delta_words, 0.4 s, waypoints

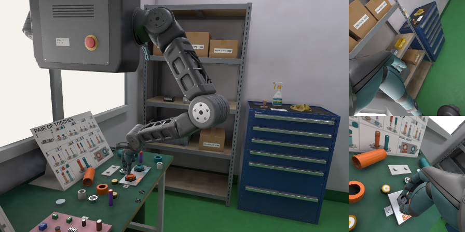R -194 487 972, 0 100 0, -44 0 90, 21, tips 14 26 124, 24 63 126, 7 61 125, -10 43 56. L -217 -23 1529, -1 100 0, -77 0 -64, 96, tips 15 12 123, 21 -106 124, 4 -106 125, -13 -107 122. Base. Camera 563, 1 22 97, 100 -4 0

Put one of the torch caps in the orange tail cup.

R right 8 down 20 away 39 cw 11 close 14t502509498i499494498m499497499r500500500 L right 0 B500500500
